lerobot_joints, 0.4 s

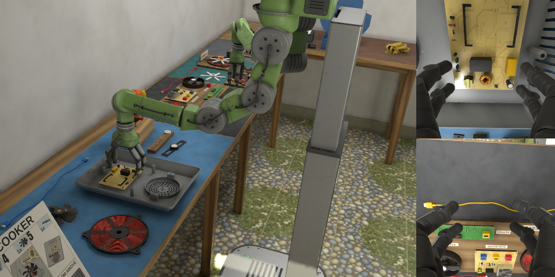R joints 50 0 65 39 132 132 -12, 388 -559 136, 0 0 -100, -7 100 0, 72, tips 18 -44 146, 18 44 147, -18 44 147, -18 -43 147. L joints 6 7 36 54 139 120 -47, 550 250 41, 0 1 -100, 100 0 0, 93, tips 19 55 147, 18 -54 147, -18 -55 147, -18 55 147. Torso joints 768. Base. Camera -178 1542 925, 28 -84 -46, -94 -34 6
{"right_j1.pos": 49.8, "right_j2.pos": 0.5, "right_j3.pos": 64.5, "right_j4.pos": 39.3, "right_j5.pos": 132.2, "right_j6.pos": 131.6, "right_j7.pos": -11.8, "right_grip.pos": 57, "right_thumb_x.pos": 18.4, "right_thumb_y.pos": -44.1, "right_thumb_z.pos": 146.4, "right_index_x.pos": 18.4, "right_index_y.pos": 44.0, "right_index_z.pos": 146.9, "right_middle_x.pos": -18.4, "right_middle_y.pos": 44.0, "right_middle_z.pos": 146.9, "right_ring_x.pos": -18.4, "right_ring_y.pos": -43.4, "right_ring_z.pos": 146.8, "left_j1.pos": 6.1, "left_j2.pos": 7.2, "left_j3.pos": 36.1, "left_j4.pos": 54.1, "left_j5.pos": 138.6, "left_j6.pos": 119.6, "left_j7.pos": -47.0, "left_grip.pos": 74, "left_thumb_x.pos": 18.8, "left_thumb_y.pos": 55.3, "left_thumb_z.pos": 147.2, "left_index_x.pos": 18.4, "left_index_y.pos": -54.1, "left_index_z.pos": 147.0, "left_middle_x.pos": -18.4, "left_middle_y.pos": -54.7, "left_middle_z.pos": 146.8, "left_ring_x.pos": -18.4, "left_ring_y.pos": 55.1, "left_ring_z.pos": 146.7, "t1.pos": 768.5, "forward.pos": 0.0, "left.pos": 0.0, "turn_left.pos": 0.0}

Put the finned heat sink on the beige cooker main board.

{"right_j1.pos": 49.8, "right_j2.pos": 0.5, "right_j3.pos": 64.5, "right_j4.pos": 39.3, "right_j5.pos": 132.2, "right_j6.pos": 131.6, "right_j7.pos": -11.8, "right_grip.pos": 58, "right_thumb_x.pos": 18.4, "right_thumb_y.pos": -44.0, "right_thumb_z.pos": 145.9, "right_index_x.pos": 18.4, "right_index_y.pos": 44.4, "right_index_z.pos": 146.9, "right_middle_x.pos": -18.4, "right_middle_y.pos": 44.4, "right_middle_z.pos": 146.9, "right_ring_x.pos": -18.4, "right_ring_y.pos": -43.5, "right_ring_z.pos": 146.9, "left_j1.pos": 6.1, "left_j2.pos": 5.0, "left_j3.pos": 44.2, "left_j4.pos": 54.8, "left_j5.pos": 131.9, "left_j6.pos": 130.5, "left_j7.pos": -53.7, "left_grip.pos": 74, "left_thumb_x.pos": 18.8, "left_thumb_y.pos": 54.7, "left_thumb_z.pos": 147.2, "left_index_x.pos": 18.4, "left_index_y.pos": -53.7, "left_index_z.pos": 147.0, "left_middle_x.pos": -18.4, "left_middle_y.pos": -54.3, "left_middle_z.pos": 146.9, "left_ring_x.pos": -18.4, "left_ring_y.pos": 54.7, "left_ring_z.pos": 146.7, "t1.pos": 768.5, "forward.pos": 0.1, "left.pos": 0.0, "turn_left.pos": 0.0}
